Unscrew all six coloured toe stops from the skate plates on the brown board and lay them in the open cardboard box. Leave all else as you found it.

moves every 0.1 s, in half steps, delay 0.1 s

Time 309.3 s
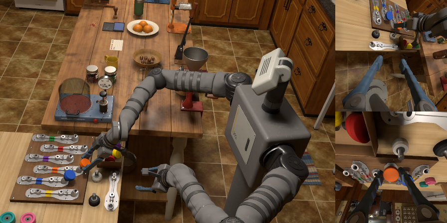C541 R442835539442582500528519406046e516766613 L505809500448570548527460588053e570736396

R500496500584376501500e494468497
R500496500584376501500e494466497
R500496500586376502500
R500496500586376502500
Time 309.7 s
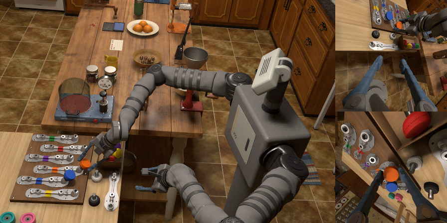C541 R442835539442582499577554466046e515760613 L505809500448570548527460588053e570736396

R500496500586376502500
R500494500586376502500
R500494500586376500500
R500494500586378500500e495464490
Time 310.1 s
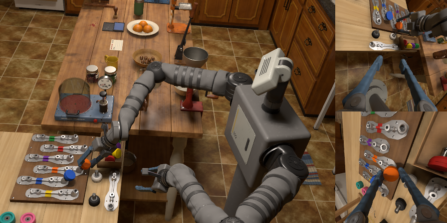C541 R442835539443582499570550551046e514755612 L505809500448570548527460588053e570736396

R502494500586378502500e495462488
R502494500586378502500
R502492500586376502500
R502492500586376502500
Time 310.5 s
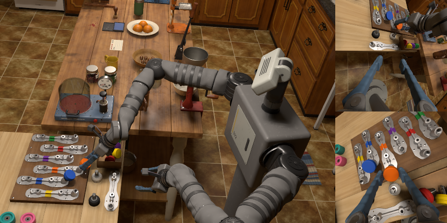C541 R442835540443582499513510599046e513750610 L505809500448570548527460588053e570736396

R502492500586376502500
R502492500586376502500
R502492498586376502500
R502492498586376502500e497464484
